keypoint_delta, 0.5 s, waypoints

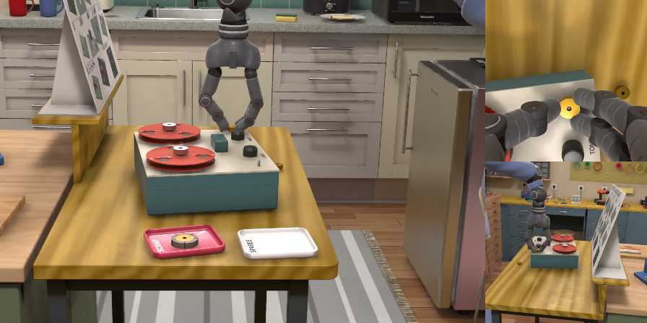R -14 410 1638, 0 100 0, 100 0 1, 11, tips 0 -17 175, 15 16 178, -15 16 177. Base. Camera 512, 1 29 96, 100 -2 0

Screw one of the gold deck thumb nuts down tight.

R501501503519499516484499485t500510497i500493498m500494498 B500500500
